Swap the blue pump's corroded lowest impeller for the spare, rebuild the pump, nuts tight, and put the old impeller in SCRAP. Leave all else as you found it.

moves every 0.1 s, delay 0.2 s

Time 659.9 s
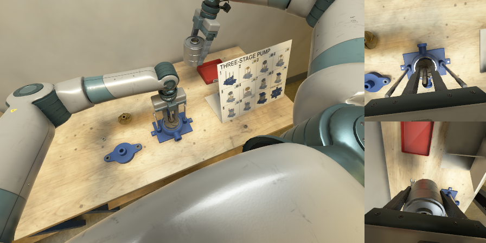C560 R512612407478597492537500407095e595540361 L484649344500600500593500537036e407574309 E472560

hold
L500499498500500500464
hold
hold
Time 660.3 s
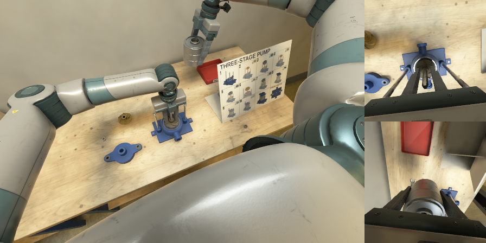C560 R512612407478597492537500407095e595540361 L484650344500600500593500537036e407574308 E472560

hold
L500496498
L500485498
L500470498
L500449497
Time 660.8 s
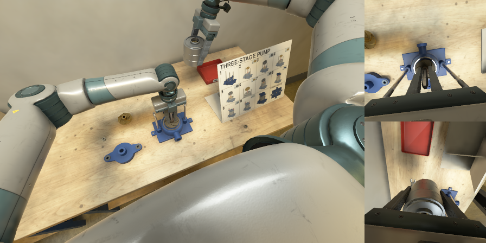C560 R512612407478597492537500407095e595540361 L484650344500600500593500537022e407574309 E472560

L500434497e496462508
L500424498
L497426500
L488443510
